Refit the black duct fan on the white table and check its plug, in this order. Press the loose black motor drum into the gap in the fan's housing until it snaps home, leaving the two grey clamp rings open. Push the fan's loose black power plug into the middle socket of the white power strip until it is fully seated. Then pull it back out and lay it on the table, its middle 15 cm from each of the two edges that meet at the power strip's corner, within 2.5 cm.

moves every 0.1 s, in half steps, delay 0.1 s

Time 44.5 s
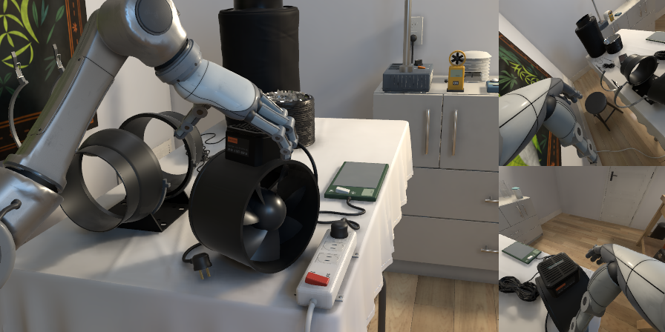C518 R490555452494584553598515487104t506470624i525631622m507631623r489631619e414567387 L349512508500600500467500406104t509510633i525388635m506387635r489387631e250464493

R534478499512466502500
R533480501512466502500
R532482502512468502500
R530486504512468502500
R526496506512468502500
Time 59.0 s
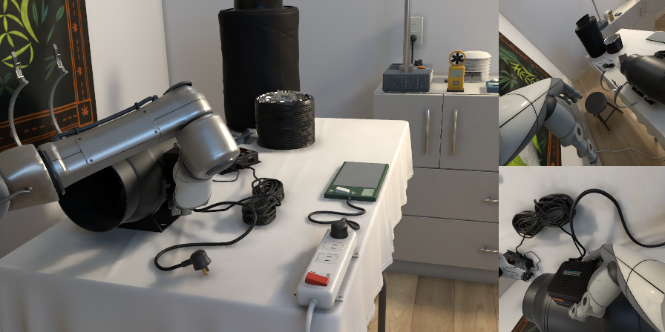C518 R461585505461496592495600503081t511504634i527601635m508602636r490602631e400560418 L349513508500600500467500406104t509510633i525388635m506387635r489387631e250464493

R509496466t499496500i500501501m500501500r500502500
R516496449t499493499i499504500m499505499r500506500
R522496438t499492500i498508500m499509499r499509500
R524496432t499491500i498508500m499510499r499509500
R521496442t499493500i499507500m500506500
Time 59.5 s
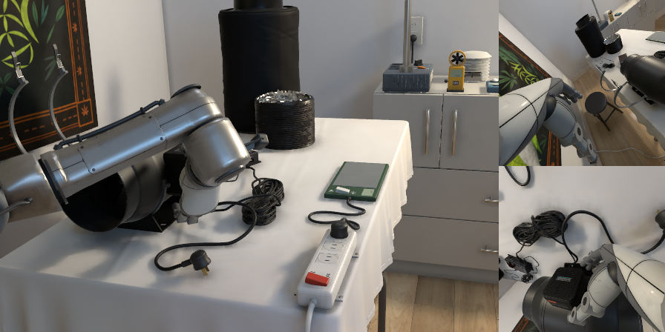C518 R466585491461496592495600502101t509493634i525611635m507611635r489611631e402563413 L349512508500600500467500406104t509510633i525388635m506387635r489387631e250464493

R510496469
Ri501500500
Rm500499500
hold
Ri500501500
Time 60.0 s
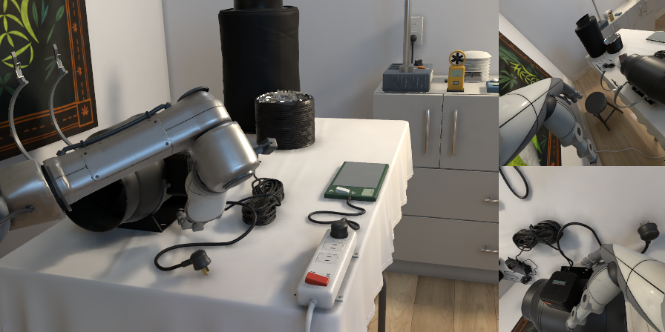C518 R467585488461496592495600502104t509490633i525611635m507613635r489613631e403563411 L349513508500600500467500406104t509510633i525388635m506387635r489387631e250464493

hold
R498498499
hold
R498496499
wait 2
R498496496498498493500t500503500i500498500m500499500r500498501
